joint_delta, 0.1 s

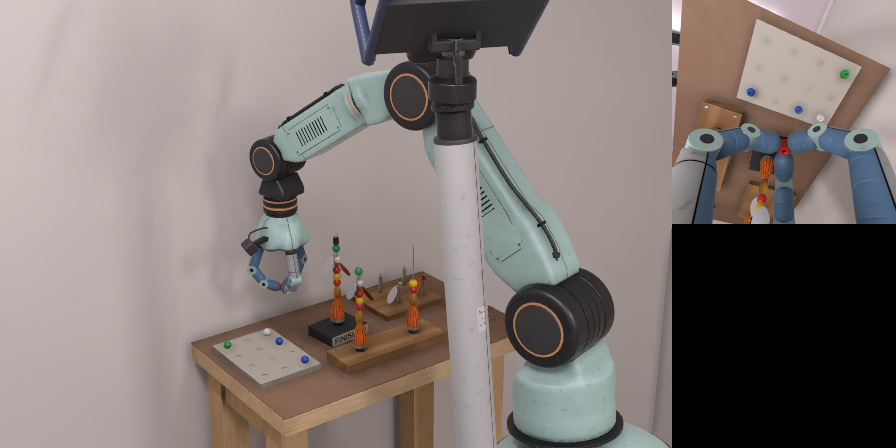R joints -14 27 89 -2 57 25, 514 130 130, 1 0 -100, 99 -16 1, 9, tips 0 -13 132, 11 6 132, -11 6 132. Torso joints 283. Base. Camera -991 1041 937, 77 -53 -36, -57 -82 -2

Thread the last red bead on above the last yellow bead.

R528432555506513498491t500503498i495498497m503498498
